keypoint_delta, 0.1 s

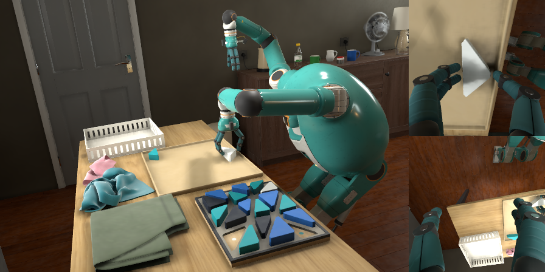R 120 267 1831, 0 100 0, 16 0 -99, 126, tips 0 -75 146, 12 74 147, -12 74 147. L 61 561 1415, 0 100 0, 96 0 29, 58, tips 0 38 145, 12 -37 147, -12 -37 147. Base. Camera 1361, -3 33 94, 100 9 0

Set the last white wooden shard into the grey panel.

R500500500i500500500m500500500 L500501500494501499503501502t500498500i500502500m500502500
